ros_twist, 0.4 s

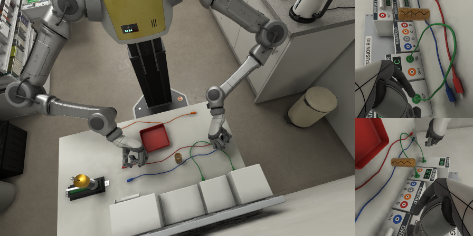R 653 -161 1024, 73 -20 -65, 20 98 -7, 9, tips 17 33 122, 18 70 123, 6 46 80, -11 44 71. L 646 246 957, 67 46 -59, -60 80 -5, 10, tips 17 -32 122, 18 -69 123, 7 -47 80, -11 -43 71. Base. Camera 870 1 1811, -44 7 -90, 25 97 -5

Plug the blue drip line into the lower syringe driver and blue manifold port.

right_twist: {linear: {x: 0.009, y: -0.033, z: -0.051}, angular: {x: 0.14, y: 0.04, z: -0.61}}
right_gripper: {position: 0.009}
right_thumb: {thumb_x: 0.000, thumb_y: 0.000, thumb_z: 0.000}
right_index: {index_x: 0.000, index_y: 0.000, index_z: 0.000}
right_middle: {middle_x: 0.000, middle_y: 0.000, middle_z: 0.000}
right_ring: {ring_x: 0.000, ring_y: 0.000, ring_z: 0.000}
left_twist: {linear: {x: -0.005, y: 0.003, z: -0.016}, angular: {x: -0.01, y: 0.01, z: 0.50}}
left_gripper: {position: 0.008}
left_thumb: {thumb_x: 0.001, thumb_y: 0.003, thumb_z: 0.001}
left_index: {index_x: 0.000, index_y: -0.003, index_z: 0.003}
left_middle: {middle_x: -0.002, middle_y: -0.001, middle_z: 0.001}
left_ring: {ring_x: 0.000, ring_y: 0.000, ring_z: 0.000}
cmd_vel: {linear: {x: 0.000, y: 0.000}, angular: {z: 0.000}}
